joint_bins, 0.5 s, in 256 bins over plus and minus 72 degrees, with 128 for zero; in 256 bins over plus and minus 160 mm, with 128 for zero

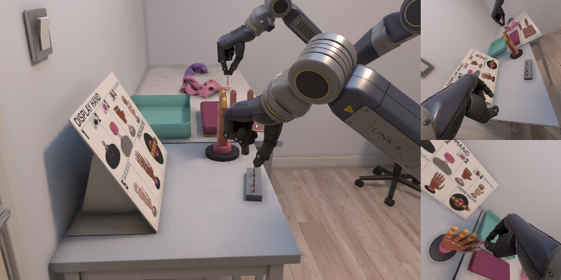R joints 32 56 -48 96 31 -88 10, 588 -177 261, 14 -13 -98, 95 30 10, 0, tips 15 39 124, 17 50 125, 7 45 63, -10 42 56, -22 42 51. L joints 94 46 -65 114 83 -85 -35, 398 301 222, 15 -13 -98, -74 64 -20, 11, tips 15 -28 124, 15 -66 126, 6 -44 74, -10 -40 66, -21 -39 59. Torso joints 599. Base. Camera 273 883 494, 30 -87 -38, -94 -33 0

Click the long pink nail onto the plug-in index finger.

129 129 128 126 129 129 127 1 128 128 128 128 128 128 128 128 128 128 128 128 128 128 128 128 128 128 128 128 128 128 29 128 128 128 128 128 128 128 128 128 128 128 128 128 128 128 128 128 128 128
